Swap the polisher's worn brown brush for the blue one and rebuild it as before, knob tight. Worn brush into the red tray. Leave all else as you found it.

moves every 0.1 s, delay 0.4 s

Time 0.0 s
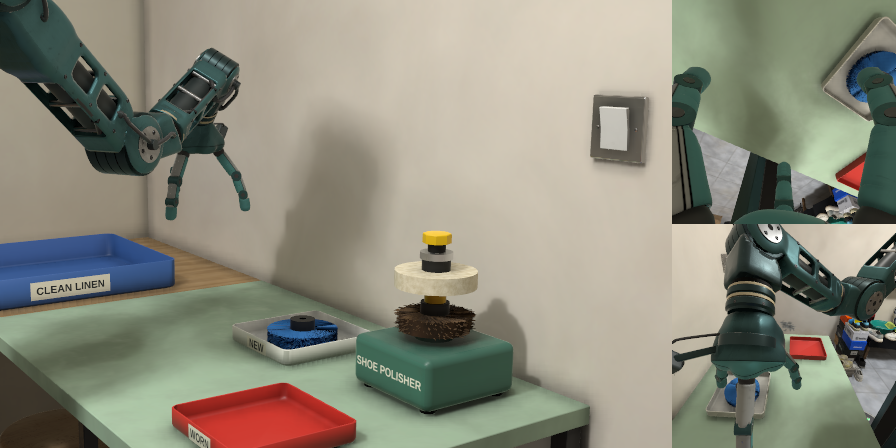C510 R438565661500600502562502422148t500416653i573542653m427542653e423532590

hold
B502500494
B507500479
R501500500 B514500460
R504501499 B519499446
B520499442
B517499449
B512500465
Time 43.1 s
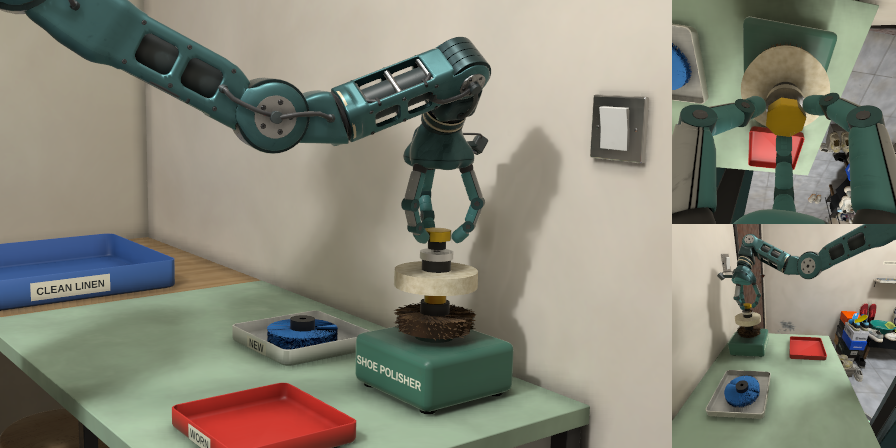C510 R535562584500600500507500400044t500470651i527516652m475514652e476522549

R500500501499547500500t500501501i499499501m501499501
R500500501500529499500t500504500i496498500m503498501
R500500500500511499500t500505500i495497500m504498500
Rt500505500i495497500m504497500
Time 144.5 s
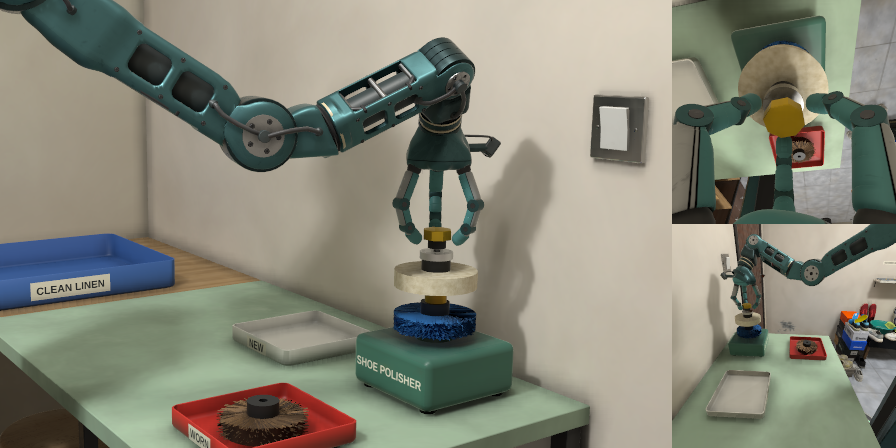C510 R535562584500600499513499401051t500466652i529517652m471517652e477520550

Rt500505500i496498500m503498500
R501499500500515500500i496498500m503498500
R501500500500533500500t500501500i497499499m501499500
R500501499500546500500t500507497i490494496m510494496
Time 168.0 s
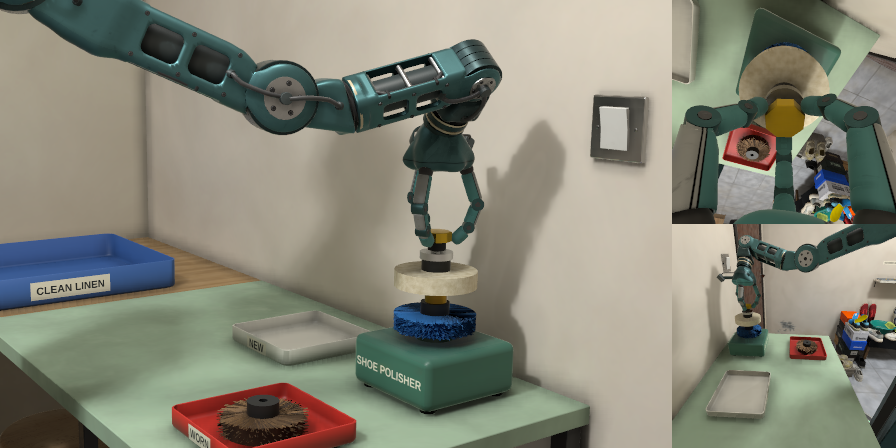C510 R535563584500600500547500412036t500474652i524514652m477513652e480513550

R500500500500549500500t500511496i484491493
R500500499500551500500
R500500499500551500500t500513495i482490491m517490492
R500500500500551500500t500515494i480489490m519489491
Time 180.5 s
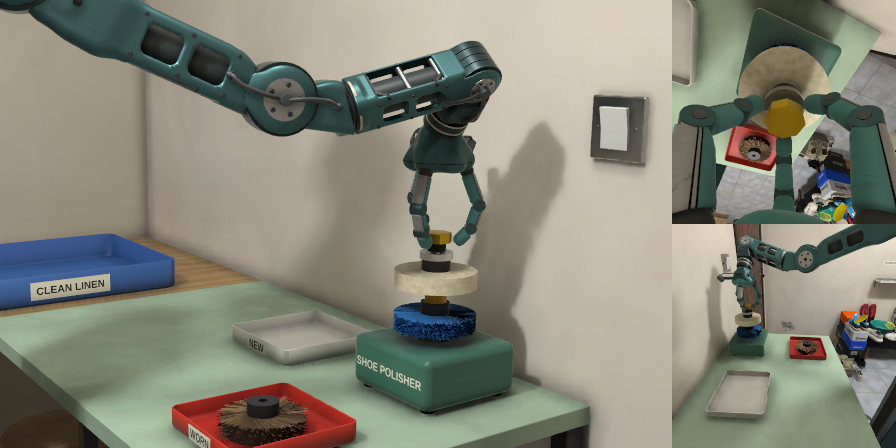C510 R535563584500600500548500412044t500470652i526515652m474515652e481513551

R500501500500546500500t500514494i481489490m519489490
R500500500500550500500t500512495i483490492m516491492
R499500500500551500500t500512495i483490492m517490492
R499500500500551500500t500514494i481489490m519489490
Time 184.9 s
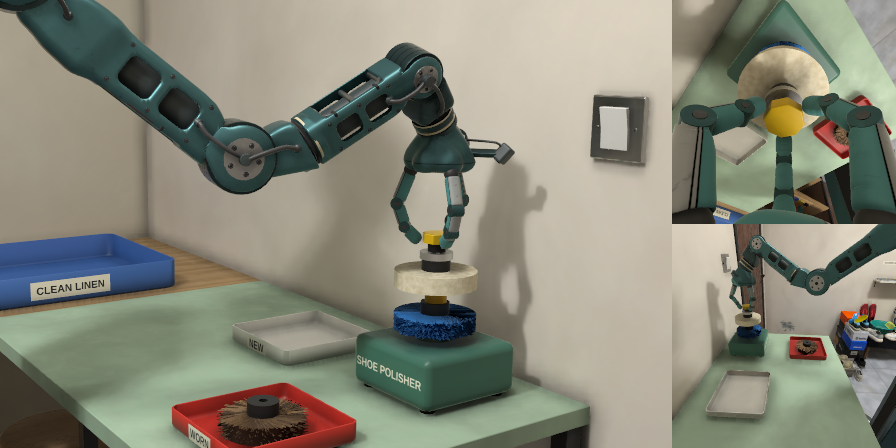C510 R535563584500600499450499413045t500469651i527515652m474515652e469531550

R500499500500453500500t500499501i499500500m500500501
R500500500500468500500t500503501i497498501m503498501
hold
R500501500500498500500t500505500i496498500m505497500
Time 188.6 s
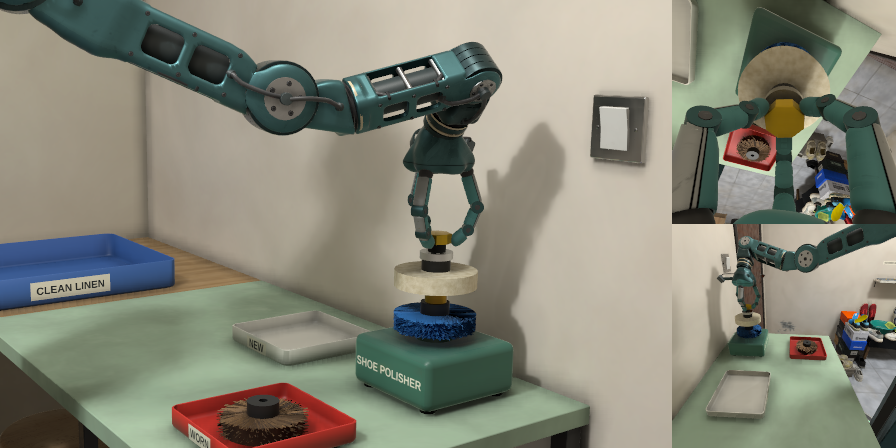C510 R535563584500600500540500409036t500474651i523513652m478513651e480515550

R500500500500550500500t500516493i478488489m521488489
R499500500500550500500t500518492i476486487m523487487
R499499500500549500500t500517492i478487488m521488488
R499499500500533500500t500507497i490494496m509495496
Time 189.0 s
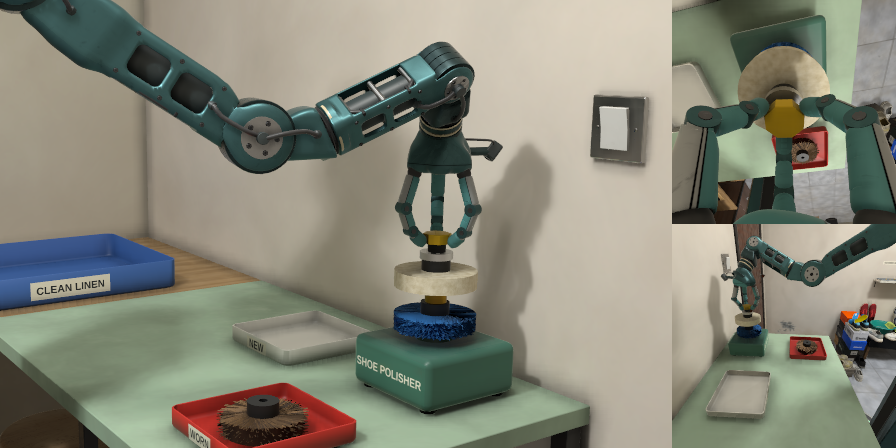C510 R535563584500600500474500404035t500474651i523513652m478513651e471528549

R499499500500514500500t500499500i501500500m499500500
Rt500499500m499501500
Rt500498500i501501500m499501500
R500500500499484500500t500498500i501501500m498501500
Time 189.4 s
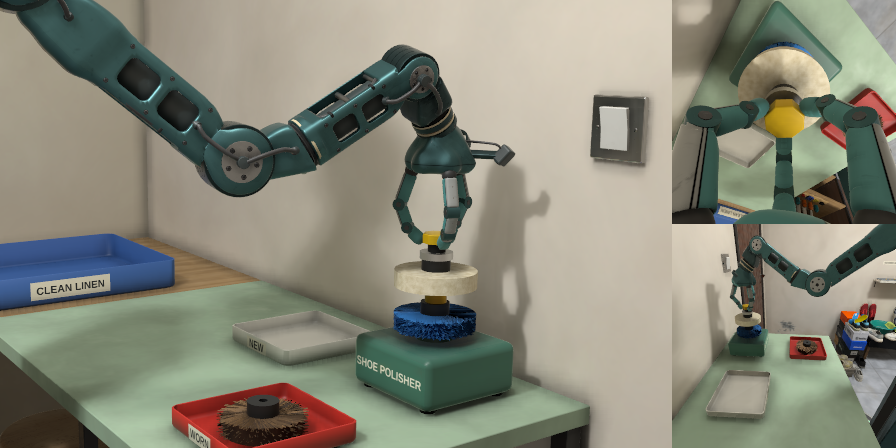C510 R536563584500600500422500438036t500474651i523513652m478513651e466534552

R500500500499465500500t500497500i503502500m497502500
R500500499500453500500
R500500499501450500500
R501500500501449500500t500498500i502501500m498501500
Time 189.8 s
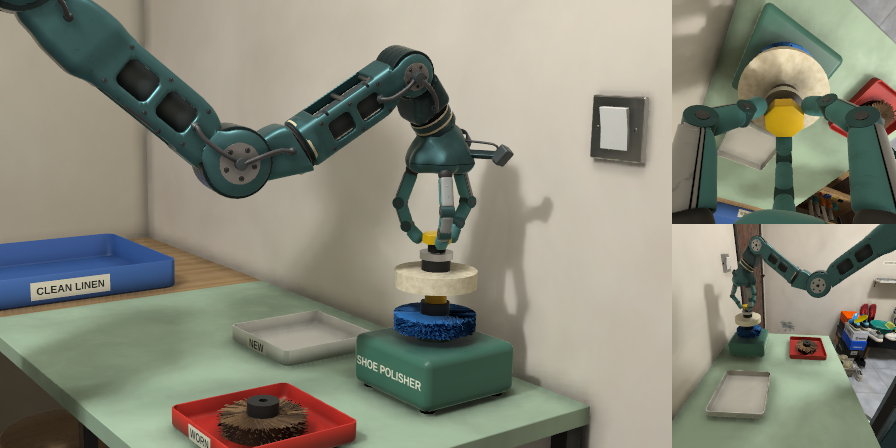C510 R535563584500600500425500434041t500471652i525515652m476514652e466533552

R501500500500449500500
R500499500500450500500t500498500m498501500
R500499500500453500500t500500501i499500501m500500501
R500499500501468500500t500506501i494497501m505497501
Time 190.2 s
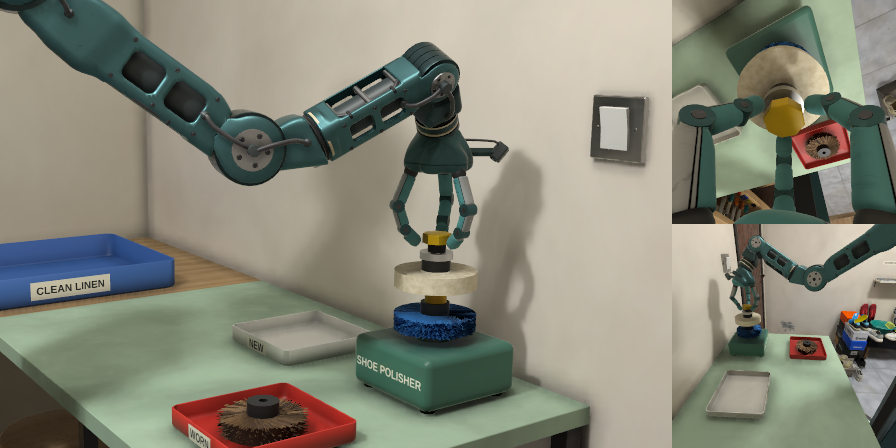C510 R535563584500600500485500401047t500469652i528516652m473516652e472527549

Rt500501500i498499500m501499500
Rt500510497i486492495m513492496
Rt500504500i496498500m503498500
R500500500i501500500m499501501
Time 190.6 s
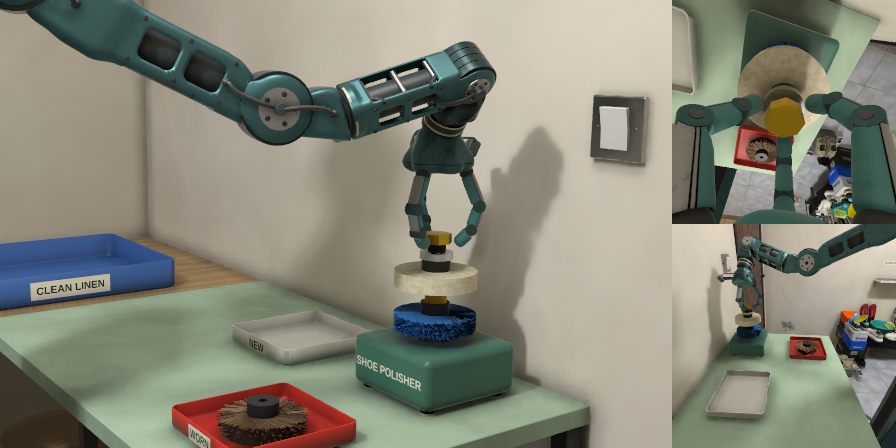C510 R535563584501600500546500411047t500469653i527516653m473516653e480514550

Rt500505498i491495496m508495497
R500501500499501500500t500515493i477487488m522487489
R500501500500509500500t500524487i467481479m532481479
R500500500500520500500i467481479m532482479
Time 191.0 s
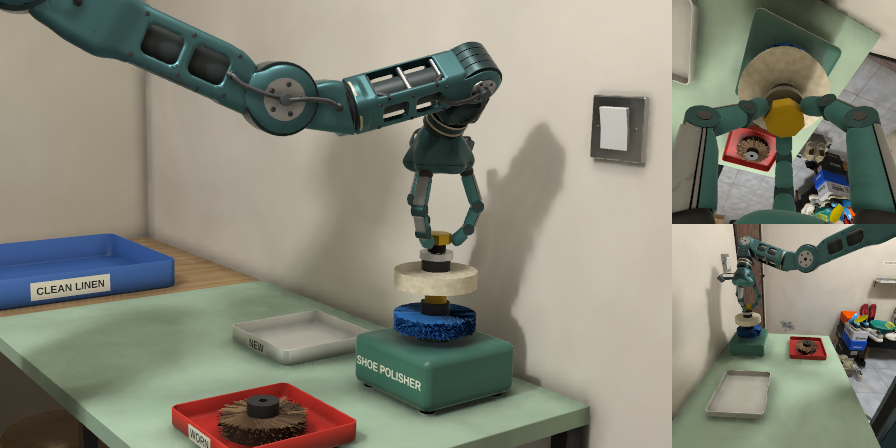C510 R535563584500600501547500412039t500473653i525514653m476514653e480514550

R500500500500527500500
R500500500500529500500t500523488
R500500500500528500500
R500500500500528500500
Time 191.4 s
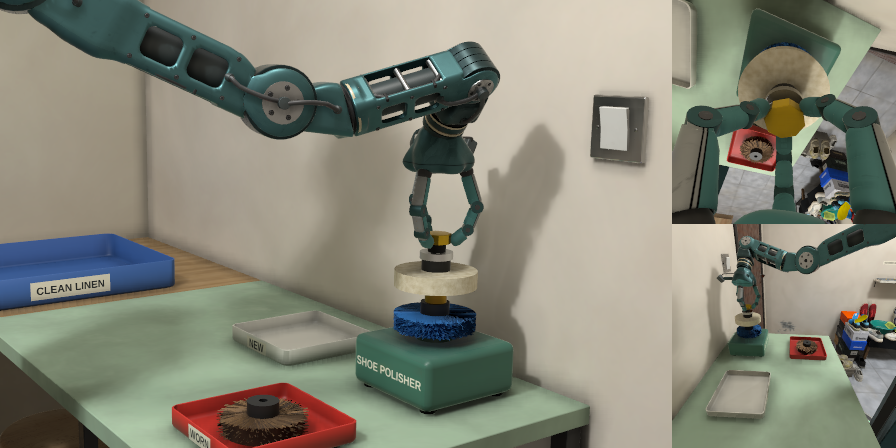C510 R535563584500600500535500406035t500475651i523513652m478513651e479517550

R500500500500528500500
R500500499500529500500
R500500499500529500500
R500500499500528500500
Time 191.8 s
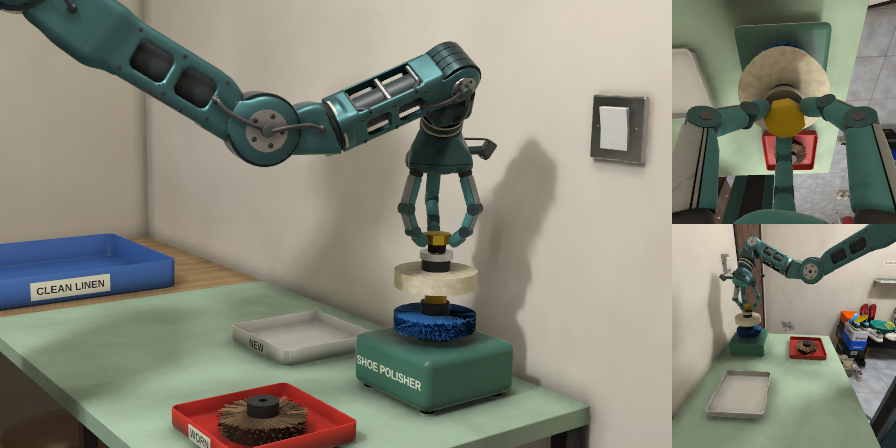C510 R535563584500600500496500400034t500475651i523513652m478513651e474525549

R500500499500528500500
R500500499500529500500
R499500499500529500500
R499500499500528500500
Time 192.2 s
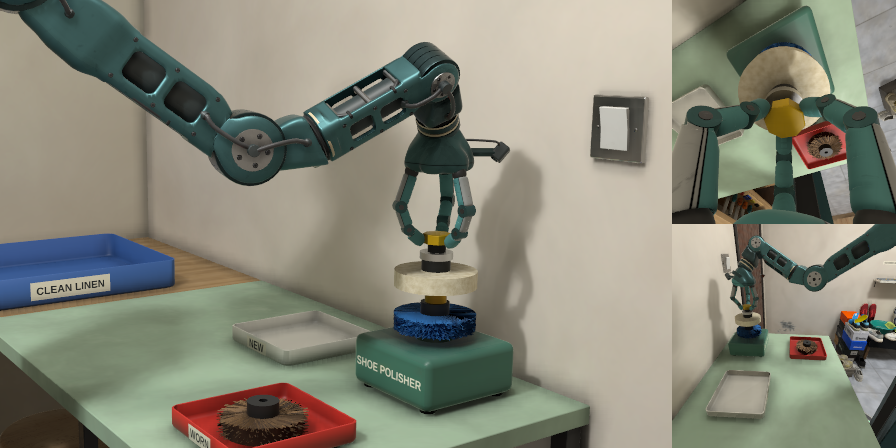C510 R535563584500600500457500410034t500475651i523513652m478513651e469530550

R499500499500520500500
R499500499500510500500
hold
hold
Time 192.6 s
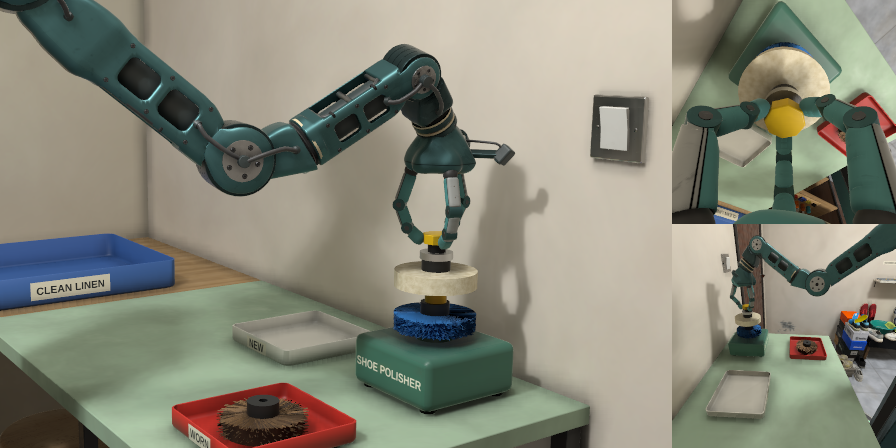C510 R536563584500600500425500433034t500475651i523513652m478513651e466533552

Rt500514494i479489490m520489490
R499500499500501500500t500502499i496498499m504498499
Rt500499500i501500500m499500500
R500499499500502500500t500499500i501501500m499501500
R500492500t500499500i501501500m499501500
R500484500t500499500i502501500m498501500
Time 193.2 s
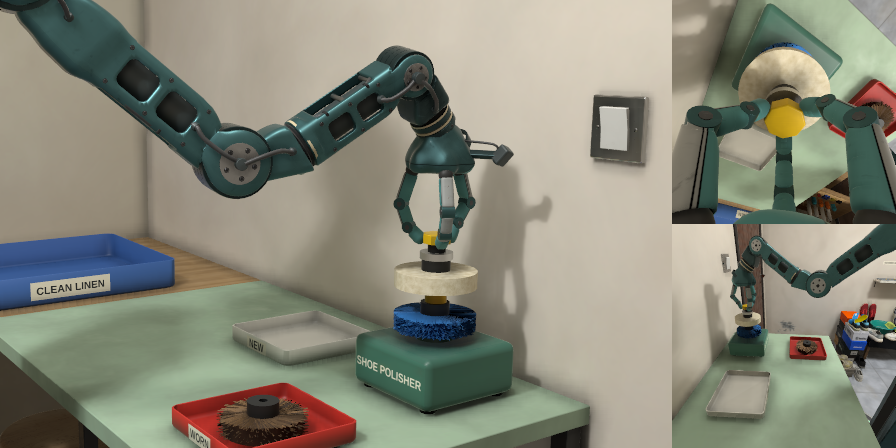C510 R536563584500600500421500439035t500475651i523513652m478513651e465534552

R497477499t500493500i506504500m493504500
R492476497501500497500t500486500i511506500m488507500
R486482495503500492500t500485500i513507500m487508500
R480490492505500488500
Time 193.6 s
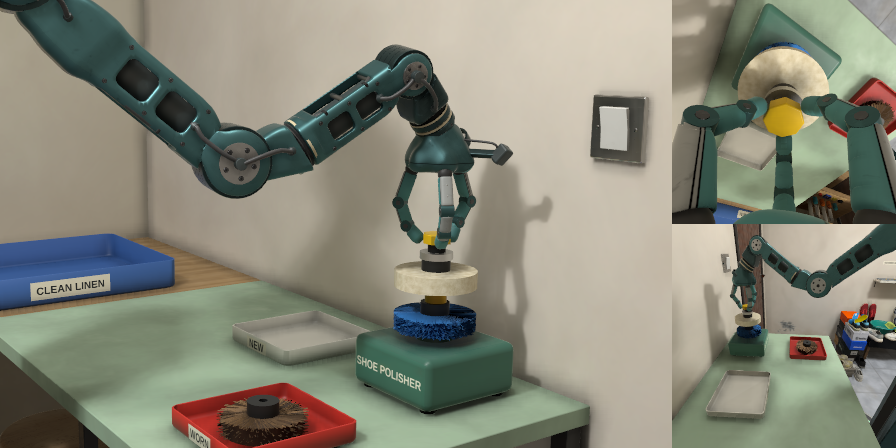C510 R535561584500600500420500440040t500472652i525514652m476514652e466533553

R476494490506500485500t500495500
R474495490506499484500t500498501
R473496490506499485500
R474496490506500485500
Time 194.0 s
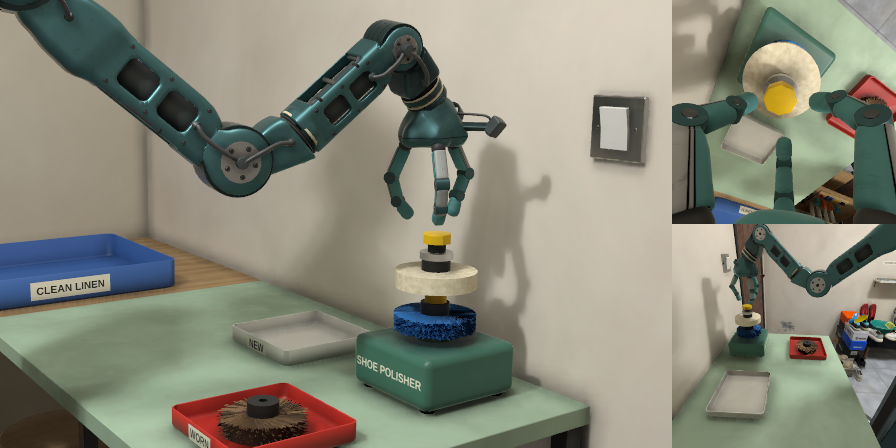C510 R532553582508600503420508440067t500458652i536521652m464521652e462538551

R474497490506500484500
R474497490506499484500
R475497490505499485500
R477497491505500487500
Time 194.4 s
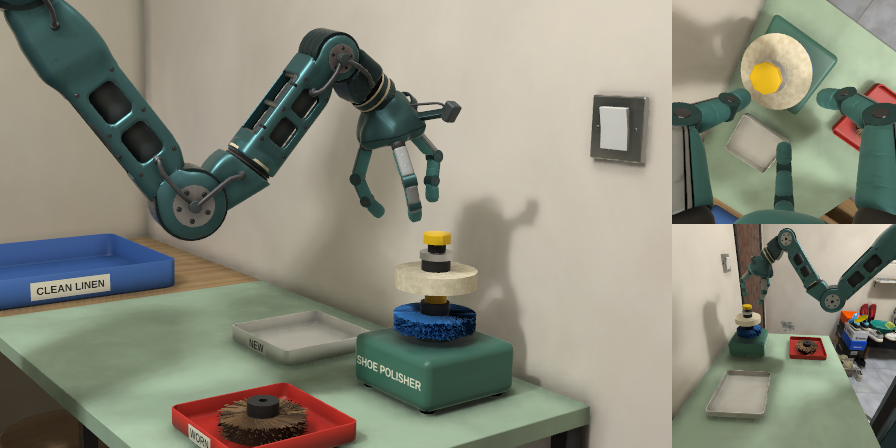C510 R522551578530595513425531442074t500454653i539523652m461522652e446551544

R483498493504500490500
R489499495503500493500
R495499498
hold
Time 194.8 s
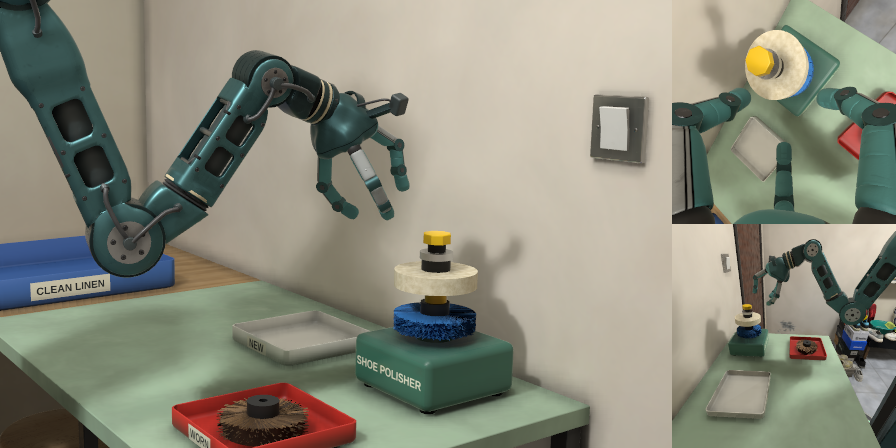C510 R512549574550584521435552445074t500454653i539523652m461522652e427559537

hold
hold
hold
hold
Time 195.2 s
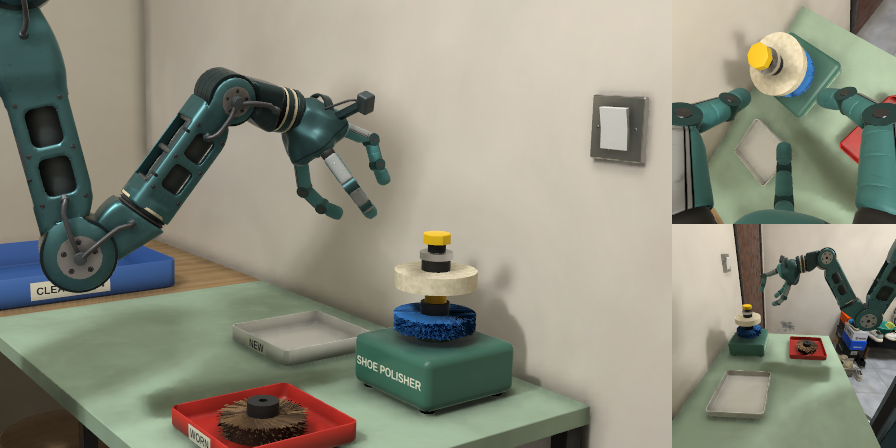C510 R508548572557579524440560447074t500454653i539523652m461522652e420560535

hold
hold
hold
hold
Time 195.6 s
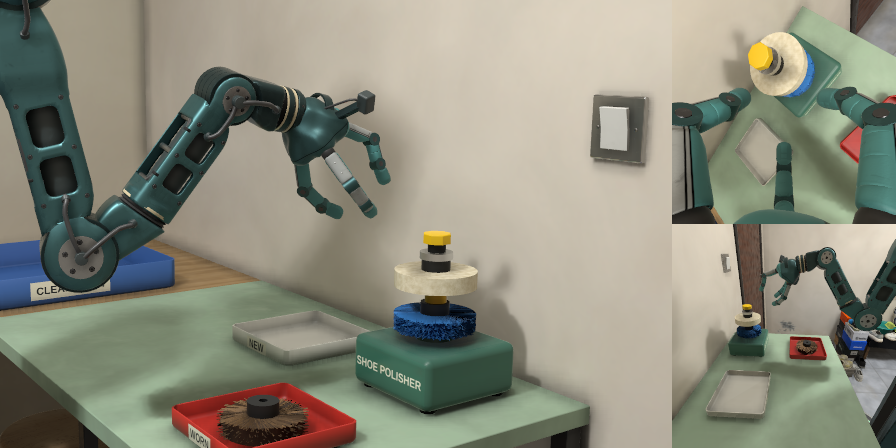C510 R508548572557579524440560447074t500454653i539523652m461522652e420560535

hold
hold
hold
hold
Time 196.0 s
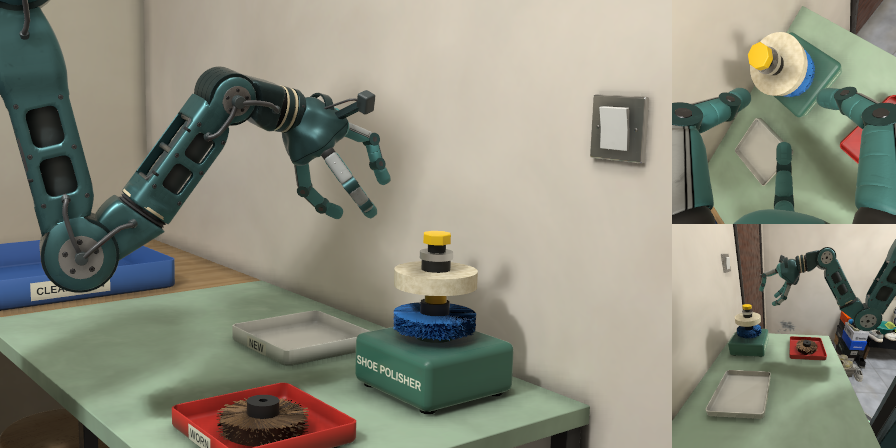C510 R508548572557579524440559447074t500454653i539523652m461522652e420560535

hold
hold
hold
hold
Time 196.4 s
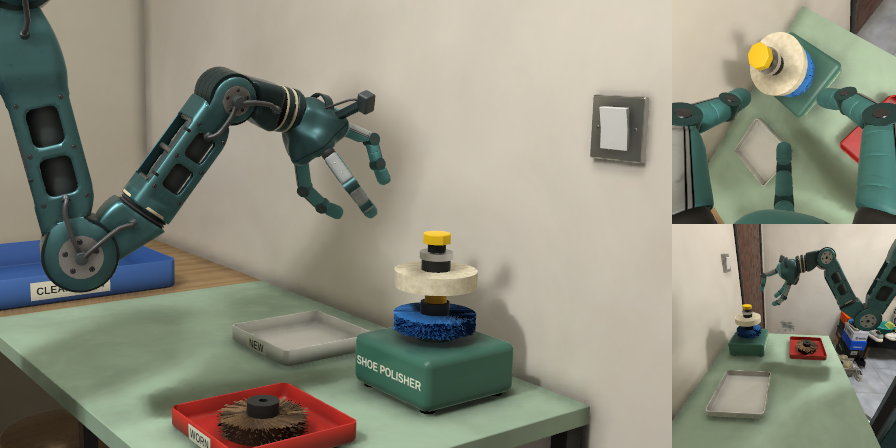C510 R508548572557579524440559447074t500454653i539523652m461522652e420560535

done
